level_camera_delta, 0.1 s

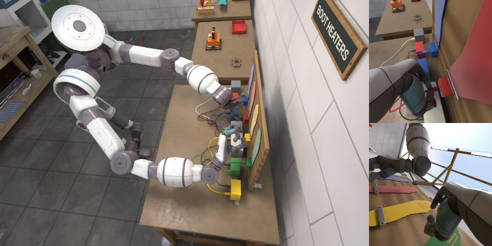R 195 811 551, 95 -16 26, -29 -73 62, 10, tips 24 36 133, 26 80 136, 9 54 92. L 218 982 783, 36 85 -40, -4 -41 -91, 0, tips 26 -42 133, 27 -68 136, 9 -56 78. Base. Camera 1127, -9 78 62, 99 11 0

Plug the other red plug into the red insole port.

R500500500500500500499t500500500i500499500m500500500 L505500499500500500501t501494498i502506497m500500500
